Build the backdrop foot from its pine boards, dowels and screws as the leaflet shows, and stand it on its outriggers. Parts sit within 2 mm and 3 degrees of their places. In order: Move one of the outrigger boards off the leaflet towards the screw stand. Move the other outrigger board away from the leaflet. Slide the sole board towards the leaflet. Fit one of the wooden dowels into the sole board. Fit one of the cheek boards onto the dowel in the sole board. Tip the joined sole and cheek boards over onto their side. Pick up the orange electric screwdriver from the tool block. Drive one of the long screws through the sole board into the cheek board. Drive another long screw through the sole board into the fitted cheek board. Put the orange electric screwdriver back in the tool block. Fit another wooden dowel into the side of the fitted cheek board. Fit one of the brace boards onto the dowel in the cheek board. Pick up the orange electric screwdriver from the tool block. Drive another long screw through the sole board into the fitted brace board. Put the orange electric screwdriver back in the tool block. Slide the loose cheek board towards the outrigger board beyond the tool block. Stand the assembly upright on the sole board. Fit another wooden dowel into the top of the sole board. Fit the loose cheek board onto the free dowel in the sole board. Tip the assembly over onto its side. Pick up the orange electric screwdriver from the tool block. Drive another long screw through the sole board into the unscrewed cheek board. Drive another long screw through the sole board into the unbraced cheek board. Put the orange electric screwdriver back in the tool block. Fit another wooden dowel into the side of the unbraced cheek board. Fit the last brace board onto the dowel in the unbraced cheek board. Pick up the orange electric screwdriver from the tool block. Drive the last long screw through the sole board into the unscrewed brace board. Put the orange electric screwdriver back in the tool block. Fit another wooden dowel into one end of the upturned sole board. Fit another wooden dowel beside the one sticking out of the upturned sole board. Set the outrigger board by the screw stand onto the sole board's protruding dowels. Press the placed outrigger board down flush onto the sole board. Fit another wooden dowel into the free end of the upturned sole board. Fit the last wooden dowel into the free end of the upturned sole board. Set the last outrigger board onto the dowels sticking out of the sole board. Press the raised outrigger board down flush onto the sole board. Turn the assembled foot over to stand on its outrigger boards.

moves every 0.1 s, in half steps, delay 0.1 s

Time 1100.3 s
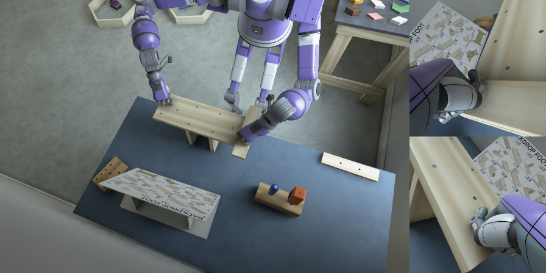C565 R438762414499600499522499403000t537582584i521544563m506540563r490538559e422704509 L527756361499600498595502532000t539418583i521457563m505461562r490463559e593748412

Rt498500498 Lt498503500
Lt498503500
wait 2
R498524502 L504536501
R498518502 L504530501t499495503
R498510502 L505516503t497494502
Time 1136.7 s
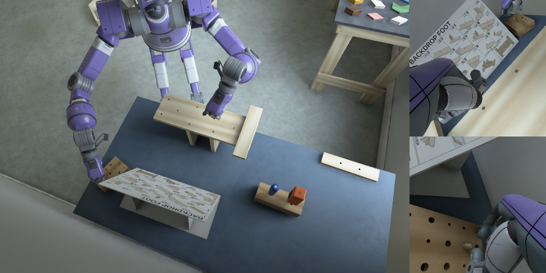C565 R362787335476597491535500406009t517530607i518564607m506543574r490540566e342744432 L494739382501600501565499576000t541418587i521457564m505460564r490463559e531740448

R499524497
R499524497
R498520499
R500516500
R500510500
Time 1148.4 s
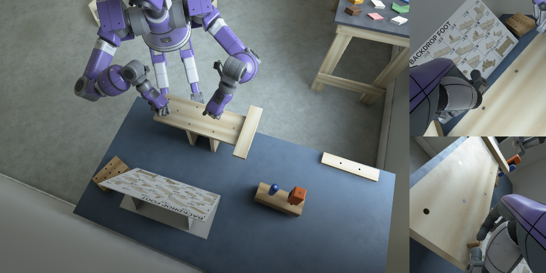C565 R434753394485594469589499454009t518529607i518561607m507544565r490542558e353742424 L494739382501600501565499576000t541418587i521457564m505460564r490463559e531740448

R500456500m500500506r500499505
R500464500m500499505r500499505
R500476500r500499504
R500488500
Rm500500501
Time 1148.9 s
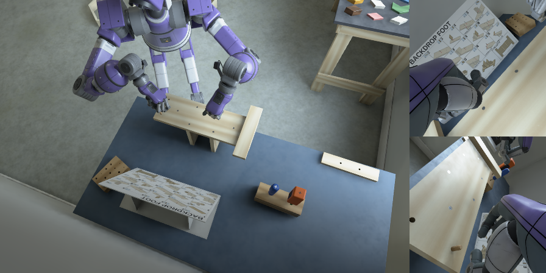C565 R434744394485594469589499454011t517528606i518565607m507544573r490541566e355736421 L494739382501600501565499576000t541418587i521457564m505460564r490463559e531740448

hold
hold
R487504494501502502500t500501500
R471508485500504500500t500503499i500497499m500500499r500500499
R447512472502508499500t500501500i499500500m500500501r500499500
R429514464502512499500t500502499i500498499m500500499r500500499
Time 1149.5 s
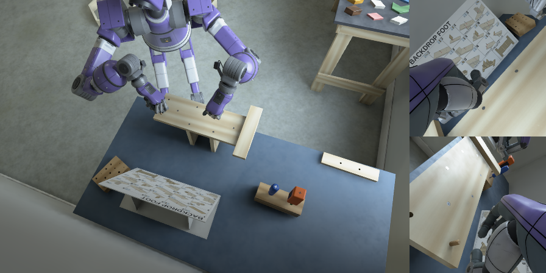C565 R431745392484594469588500453010t517529606i518565607m507544574r490540566e352736422 L494739382501600501565499576000t541418587i521457564m505460564r490463559e531740448

R419516459502514499500t500501501i500499501m500500501r500500501
R416516456499514498500t500501500i500499500r500501500
R414516457499514498500t500503499i500497499m500500498r500500498
R412518457502516499500t500500501i500500501m499500500r500500501
R413518455502516499500t500499501i500500501m500500501r500500501
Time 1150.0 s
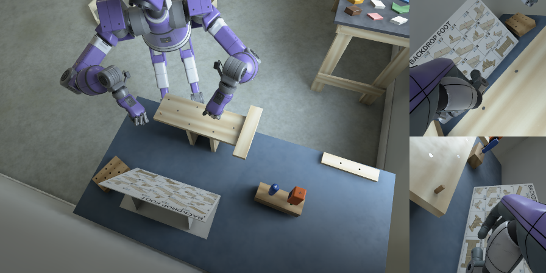C565 R406749380481594473581499441005t517532605i518562607m507544573r490540565e334736436 L494739382501600501565499576000t541418587i521457564m505460564r490463559e531740448

R416520452500516500500
R421524448500516500500
R428526443502518499500
R433530439502520499500e492496507
R434532435500520500500
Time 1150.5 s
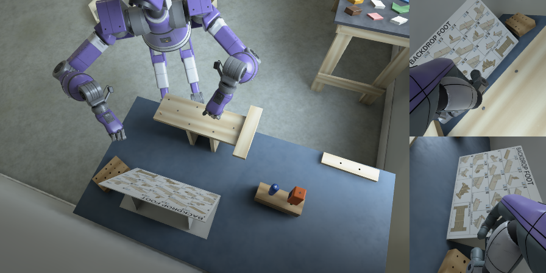C565 R384756366478595478570499429007t517531607i518563608m507543574r490540566e328735442 L494739382501600501565499576000t541418587i521457564m505460564r490463559e531740448

R436530434499520498500
R436532434501520497500
R436532434502520499500
R439532437500518500500
R446532434500520500500
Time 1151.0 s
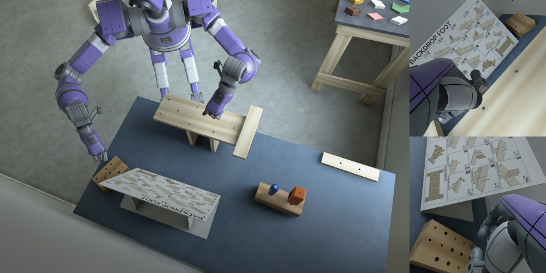C565 R366765348476596484555500417007t517531607i518563608m507543574r490540566e331737439 L494739382501600501565499576000t541418587i521457564m505460564r490463559e531740448

R456534433500522500500
R485538431499526498500
R511540430499528498500
R524542438500524500500
R526544450500520500500
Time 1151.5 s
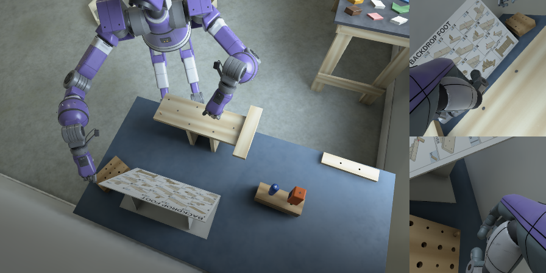C565 R360775330475596491535500406007t517531607i518563608m507543574r490541566e346739427 L494739382501600501565499576000t541418587i521457564m505460564r490463559e531740448

R519546470500512500500
R510542486500506500500
R505532496498502501500
R504520499
R502508499
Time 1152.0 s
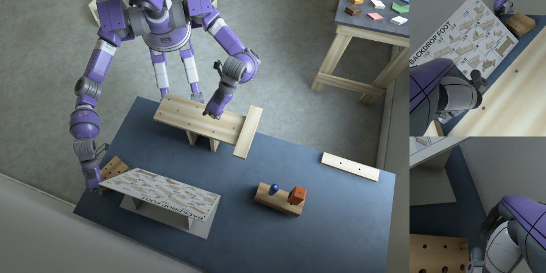C565 R363786325475597494527501404007t517531607i518563608m507543575r490541566e353741423 L494739382501600501565499576000t541418587i521457564m505460564r490463559e531740448

hold
R500500500
hold
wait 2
R500504500
R500508500
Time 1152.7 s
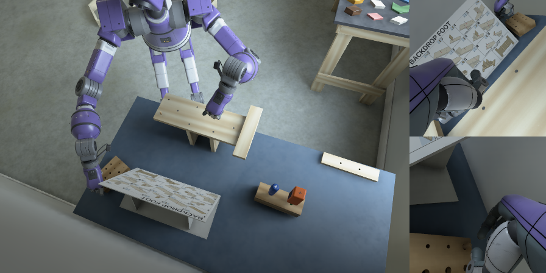C565 R363787325475596493527500404007t517531607i518563608m507543575r490541566e353742424 L494739382501600501565499576000t541418587i521457564m505460564r490463559e531740448

R502514499
R502520499
R500522500
R500520500502500499500
R502512499
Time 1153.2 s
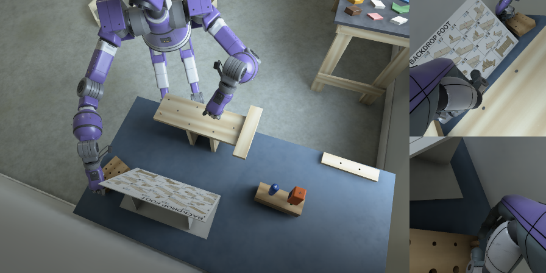C565 R363792325475597494527501404007t517531607i518563608m507543575r490541566e354743424 L494739382501600501565499576000t541418587i521457564m505460564r490463559e531740448

R502506499
hold
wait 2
Rt500505500i500495500
hold
Ri501495500
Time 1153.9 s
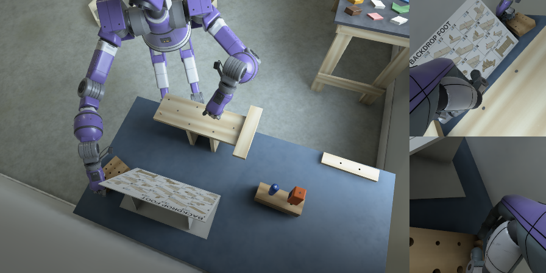C565 R363793325475597494527501404004t517533607i518560608m507543574r490541566e355744423 L494739382501600501565499576000t541418587i521457564m505460564r490463559e531740448

Rt500502500i501495500
Ri501495500
Ri500499500
Rt501500498i500498498m500500499r500500499
Rt501503497i501497497m500500497r500500497
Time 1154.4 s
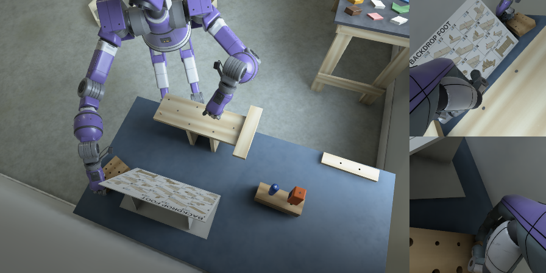C565 R363793325475597494527501404000t517535607i519555609m507543575r490541566e355744423 L494739382501600501565499576000t541418587i521457564m505460564r490463559e531740448

Rt501504497i501495497
Rm500500497r500500497
Rt500505498i500494498m500500497r500500497
Rm500500497r500500497
Rm500500497r500500497
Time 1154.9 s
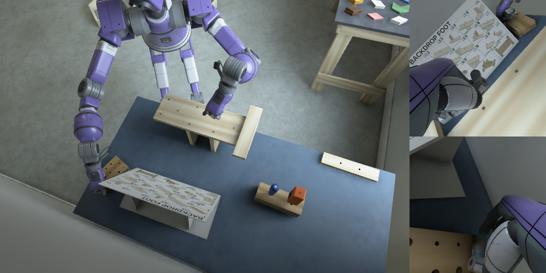C565 R363793325475597494527501404000t518536605i519554607m507544570r490541562e355744423 L494739382501600501565499576000t541418587i521457564m505460564r490463559e531740448

Rt501506498i501494497m500500497r500500497
Rm500500497
Rm500500497r500501497
hold
Rm500501497
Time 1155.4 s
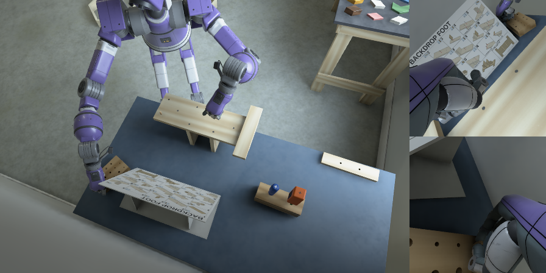C565 R363793325475597494527501404000t517536606i519554608m507544566r490541558e355744423 L494739382501600501565499576000t541418587i521457564m505460564r490463559e531740448

R500498500r500501499
R500492500
R500486500
R500480500
R500474500
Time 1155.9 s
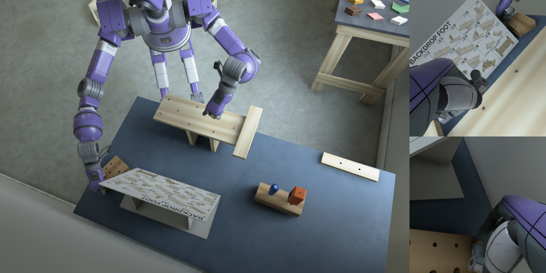C565 R363791325475597494527501404000t518536606i519554608m507545563r490542556e355743423 L494739382501600501565499576000t541418587i521457564m505460564r490463559e531740448

R500468500
R500462500
R500464500
R500472500
R500484500
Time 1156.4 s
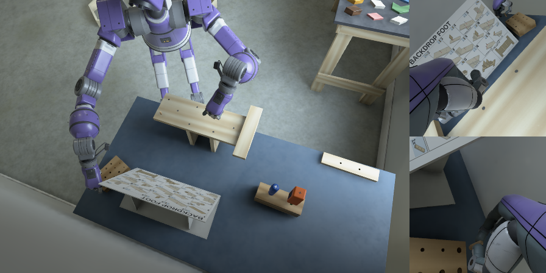C565 R363782325475597494527501404000t518536606i519554608m507545563r490542556e353740423 L494739382501600501565499576000t541418587i521457564m505460564r490463559e531740448

hold
hold
hold
R498492513e481498511
R496482531e459500523
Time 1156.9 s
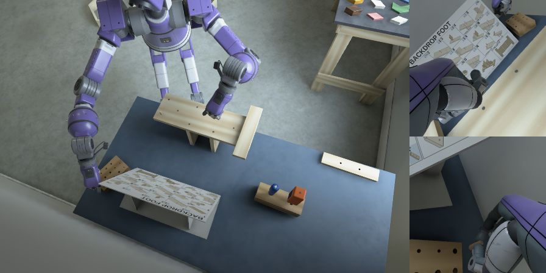C565 R363780326475597494527501404000t518536606i519554608m507545563r490542556e352739424 L494739382501600501565499576000t541418587i521457564m505460564r490463559e531740448

R490468555
R488458572
R486452579
R489454576
R490462561
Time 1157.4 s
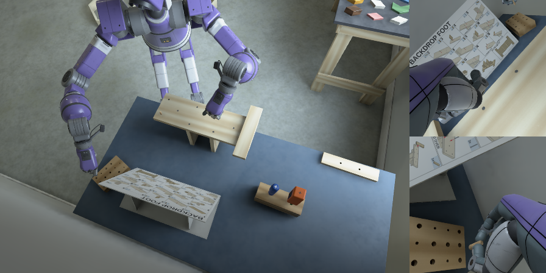C565 R360770342475596493527500404000t518536606i519554608m507545563r490542556e338739433 L494739382501600501565499576000t541418587i521457564m505460564r490463559e531740448

R493476539
R496490518
hold
hold
hold
B498502500
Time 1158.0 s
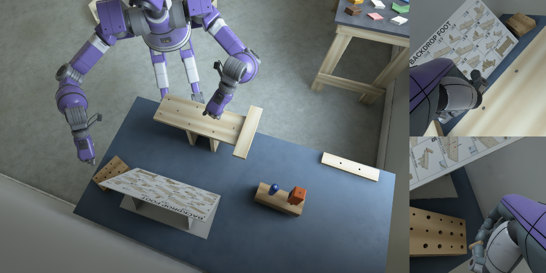C565 R359766350475597494527501404000t518536606i519554608m507545563r490542556e331737439 L494739382501600501565499576000t541418587i521457564m505460564r490463559e531740448

B492507500
B483515500
B476523499
R504494505 B471528499
B468530500
